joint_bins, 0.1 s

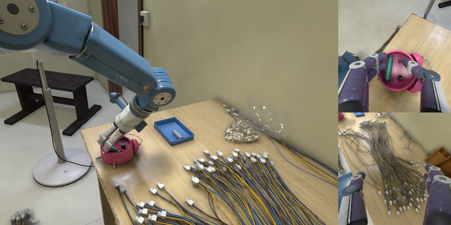R joints 166 37 94 11 -46 3, 608 -292 264, 48 56 -67, 84 -52 17, 126, tips 0 -75 146, 12 74 147, -12 74 147. L joints 128 26 73 131 77 35, 510 519 52, -40 42 -81, 83 55 -13, 32, tips 0 25 146, 12 -24 147, -12 -24 146. Torso joints 550. Camera 365 -32 458, 45 75 -48, 87 -49 5

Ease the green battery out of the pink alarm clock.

128 128 128 128 128 128 255 128 128 128 128 128 128 128 128 128 129 128 129 128 127 129 50 128 130 127 128 125 127 128 129 127 128
